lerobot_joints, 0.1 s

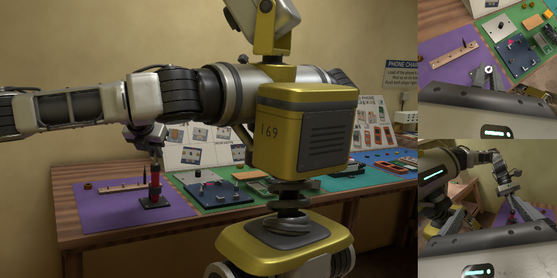R joints 37 35 -16 116 -55 87 -49, 320 -77 326, -35 91 -23, 92 38 8, 110. L joints 68 67 -81 140 -124 52 30, 374 116 162, 44 -50 -74, -75 -66 0, 12. Torso joints 420. Base. Camera -528 505 452, 82 -52 -24, -52 -85 5
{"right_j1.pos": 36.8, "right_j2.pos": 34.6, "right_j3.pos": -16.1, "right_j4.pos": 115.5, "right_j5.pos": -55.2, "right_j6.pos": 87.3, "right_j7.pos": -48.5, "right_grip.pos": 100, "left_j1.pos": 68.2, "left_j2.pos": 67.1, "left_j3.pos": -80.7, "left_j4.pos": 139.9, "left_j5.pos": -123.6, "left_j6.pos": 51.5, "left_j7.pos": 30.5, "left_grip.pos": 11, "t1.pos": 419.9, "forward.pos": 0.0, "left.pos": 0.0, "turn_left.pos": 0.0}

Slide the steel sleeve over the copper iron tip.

{"right_j1.pos": 36.9, "right_j2.pos": 34.6, "right_j3.pos": -16.2, "right_j4.pos": 115.4, "right_j5.pos": -55.2, "right_j6.pos": 87.3, "right_j7.pos": -48.5, "right_grip.pos": 100, "left_j1.pos": 68.2, "left_j2.pos": 66.9, "left_j3.pos": -80.9, "left_j4.pos": 139.6, "left_j5.pos": -123.3, "left_j6.pos": 51.8, "left_j7.pos": 30.3, "left_grip.pos": 0, "t1.pos": 419.6, "forward.pos": 0.0, "left.pos": 0.0, "turn_left.pos": 0.0}
